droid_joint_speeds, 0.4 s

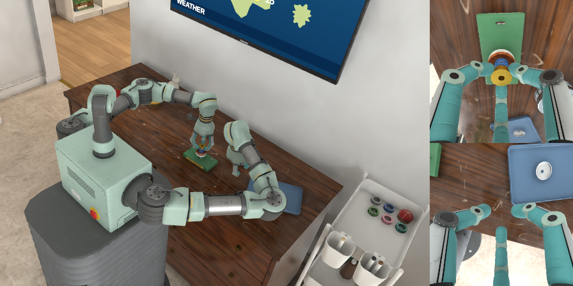R joints 87 46 -68 118 -147 127 -59, 503 -218 169, 32 0 -95, -14 -99 -5, 33, tips 0 -25 147, 21 12 146, -21 12 146. L joints 92 13 -88 78 -126 112 60, 553 27 93, 0 0 -100, 85 53 0, 24, tips 0 20 147, 17 -10 146, -18 -10 146. Torso joints 245. Base. Camera -470 -768 1216, 62 44 -65, 66 -74 12

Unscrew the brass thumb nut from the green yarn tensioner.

[0.00, 0.00, 0.00, 0.00, 0.00, 0.00, 0.00, 0.76, 0.000, 0.000, 0.000, 0.000, 0.000, 0.000, 0.000, 0.000, 0.000, -0.16, -0.03, 0.28, -0.02, -0.38, 0.31, 1.88, 0.93, 0.000, -0.002, 0.000, -0.002, 0.001, 0.000, 0.002, 0.001, 0.000, 0.001, 0.000, 0.000, 0.000]
